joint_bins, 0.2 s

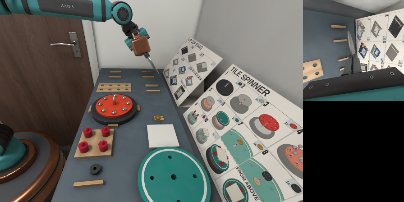R joints 7 8 86 0 51 92, 868 -99 175, 56 -7 -83, 82 -12 56, 2. Base. Camera 526 -763 422, 41 69 -59, 88 -46 7

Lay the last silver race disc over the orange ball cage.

141 105 164 148 84 101 0 128 128 128
